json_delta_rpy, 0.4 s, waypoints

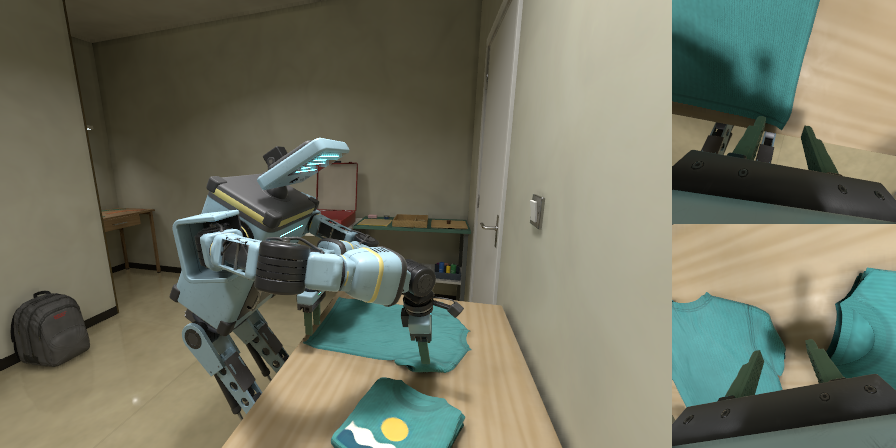R 616 -189 875, 14 21 -97, 3 -98 -20, 60. L 284 -125 852, -1 0 -100, 0 -100 0, 51. Base. Camera 630 -934 1346, -31 93 -20, 95 31 -2

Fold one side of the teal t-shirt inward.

{"right": {"position": {"x": 1.0, "y": 5.1, "z": -3.9}, "rotation": {"roll": -0.6, "pitch": 1.4, "yaw": -0.1}, "grip": 0.38}, "left": {"position": {"x": -1.0, "y": 0.0, "z": -1.9}, "rotation": {"roll": 0.4, "pitch": 0.0, "yaw": 0.0}, "grip": 0.38}}
